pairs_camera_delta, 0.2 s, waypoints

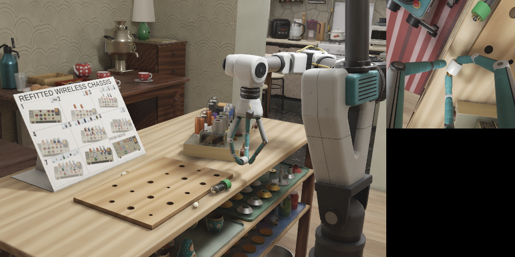R 165 101 1431, -3 96 27, -82 -18 55, 27, tips 0 -16 196, 21 7 198, -21 7 198. Base. Camera 548, 3 -96 -28

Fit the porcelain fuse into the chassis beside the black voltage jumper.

position x=+0 y=+0 z=+0 grip=-15 thumb thumb_x=+0 thumb_y=+0 thumb_z=+0 index index_x=-13 index_y=-3 index_z=-3 middle middle_x=+13 middle_y=-3 middle_z=-4 | base forward=+2 left=-8 turn_left=+0.0
